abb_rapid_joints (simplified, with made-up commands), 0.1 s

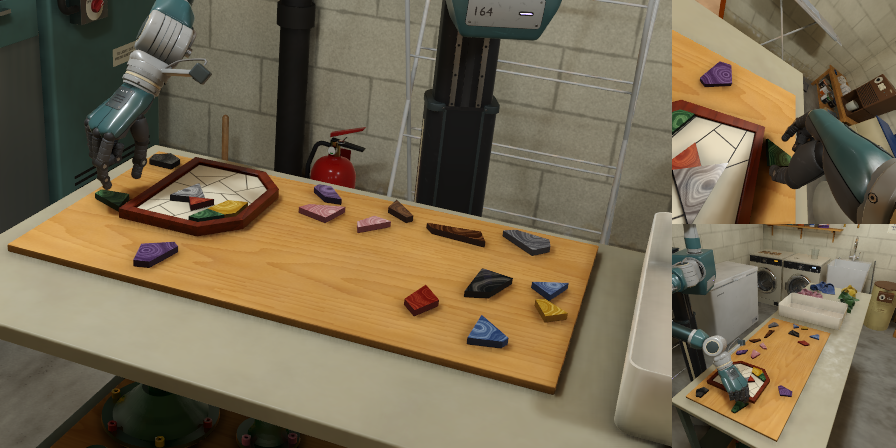R joints 97 102 -117 95 -123 44 -128, 396 -611 60, -2 0 -100, 76 -65 -1, 27, tips 15 18 124, 15 75 125, 7 44 74, -10 40 66, -21 39 60. Torso joints 741. Base. Camera 1779 -362 656, -90 6 -43, 3 100 7
MoveAbsJ [97.1,101.5,-116.6,95.2,-123.4,43.9,-128.4], v10, fine, tool0;
g_MoveTo 26.5;
Set_thumb [14.7,18.0,124.4];
Set_index [15.3,75.5,125.0];
Set_middle [6.7,43.5,73.7];
Set_ring [-9.6,39.8,66.0];
Set_little [-21.1,39.3,59.9];
Set_torso [741.2];
Set_base [0.0,0.0,0.0];

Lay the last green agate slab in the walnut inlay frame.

MoveAbsJ [93.9,102.3,-115.8,90.8,-113.4,35.0,-145.5], v200, fine, tool0;
Set_thumb [14.8,17.8,124.4];
Set_index [14.4,74.9,125.0];
Set_middle [6.6,43.6,73.2];
Set_ring [-9.6,39.7,65.8];
Set_little [-21.0,39.3,60.0];
